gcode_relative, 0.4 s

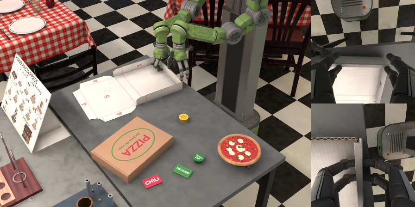R 457 -64 0, -1 0 -100, -99 11 1, 4, tips 19 -15 130, 18 6 127, -18 6 127, -18 -15 130. L 465 89 66, 3 0 -100, 12 99 0, 112, tips 18 64 147, 18 -64 147, -18 -63 146, -18 64 146. Base. Camera 1530 1422 1241, -44 -64 -63, -81 58 -3

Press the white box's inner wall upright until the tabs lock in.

T1 G91 G1 X0.0 Y0.0 Z0.0 A0.0 B0.0 C0.0 S0.0
T1 M100 (thumb) -0.2 -6.7 4.1
T1 M100 (index) 0.0 11.2 7.8
T1 M100 (middle) 0.0 11.1 7.4
T1 M100 (ring) 0.0 -9.8 7.0
T2 G91 G1 X0.4 Y0.4 Z-2.7 A0.0 B0.0 C0.0 S111.8
